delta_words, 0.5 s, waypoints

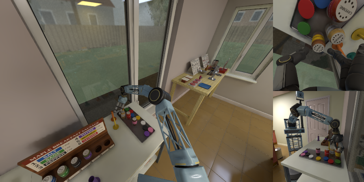R -185 806 821, -24 97 4, -29 -3 -96, 60, tips 0 -43 176, 30 125 157, 0 40 178, -30 123 159. Base. Camera 929, 0 57 82, 100 0 0

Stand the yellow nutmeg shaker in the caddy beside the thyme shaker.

R left 2 down 28 open 1t500500500i500499500m500500500r500501498 B500500500
